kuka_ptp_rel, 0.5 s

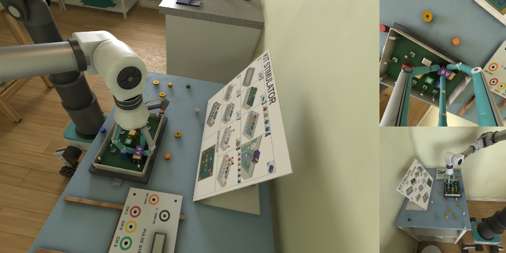R joints 35 61 -59 112 60 -81 136, 467 -341 42, 0 0 -100, 0 -100 0, 26, tips 0 -15 199, 16 10 200, -21 12 200. Torso joints 481. Base. Camera 627 -631 557, -4 62 -78, 98 16 8

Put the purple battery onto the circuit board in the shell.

PTP_REL {A1 0.02, A2 -0.04, A3 0.00, A4 -0.09, A5 0.03, A6 0.01, A7 -0.06}
GRIP(38.6)
SET_thumb({thumb_x 0.0, thumb_y -5.9, thumb_z 0.0})
SET_index({index_x 5.9, index_y 2.7, index_z -0.4})
SET_middle({middle_x -0.6, middle_y 0.7, middle_z -0.8})
